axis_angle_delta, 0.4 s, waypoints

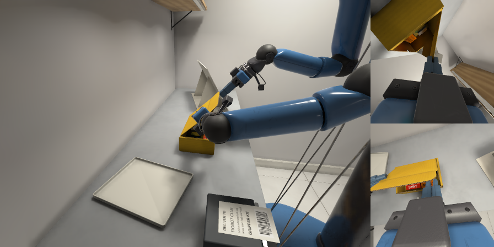R 475 -165 197, 68 -1 -73, -3 -100 -2, 5. L 549 15 144, 25 -91 -33, 69 -7 72, 4. Base. Camera 502 624 423, 16 -89 -44, -98 -18 0

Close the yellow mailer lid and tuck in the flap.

right position: 0.6 4.9 4.2; rotation: -0.04 0.99 0.10 17.5; gripper: 0.0
left position: -0.1 0.0 -0.4; rotation: 0.75 0.65 -0.07 0.6; gripper: 0.0
base: 0.0 0.0 0.0
